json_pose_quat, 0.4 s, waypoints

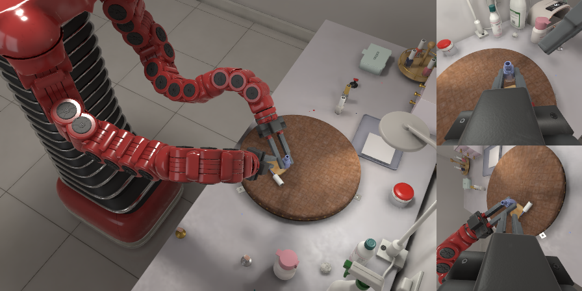R 736 11 135, 19 70 -69, 9 -71 -69, 11. L 763 71 73, 72 -44 -55, -52 -85 0, 21. Camera 941 -619 1129, -30 49 -82, 85 52 0
{"right": {"position": [0.736, 0.011, 0.135], "rotation": [0.378, -0.919, -0.005, -0.108], "gripper": 0.011}, "left": {"position": [0.763, 0.071, 0.073], "rotation": [0.128, 0.846, -0.238, 0.459], "gripper": 0.021}}

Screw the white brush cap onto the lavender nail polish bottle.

{"right": {"position": [0.739, 0.023, 0.114], "rotation": [0.332, -0.936, 0.025, -0.113], "gripper": 0.027}, "left": {"position": [0.756, 0.086, 0.074], "rotation": [0.141, 0.839, -0.261, 0.455], "gripper": 0.013}}
